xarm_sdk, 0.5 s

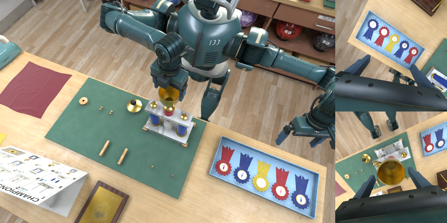R 417 -12 378, 0 0 -100, 14 99 0, 90. L 382 462 295, 20 7 -98, 34 -94 1, 110. Base. Camera 771 136 984, -41 -18 -90, -41 91 1
right.set_servo_cartesian([417.5, -11.5, 378.4, 179.9, -0.3, 171.7])
right.set_gripper_position(696)
left.set_servo_cartesian([382.2, 462.5, 294.7, 179.6, -12.1, 19.9])
left.set_gripper_position(850)
base.move(0.0, 0.0, 0.0)

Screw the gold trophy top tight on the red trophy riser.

right.set_servo_cartesian([417.0, -11.3, 368.7, 179.9, -0.1, 230.4])
left.set_servo_cartesian([382.2, 462.4, 294.7, 179.6, -12.1, 19.9])
base.move(0.1, 0.0, 0.0)
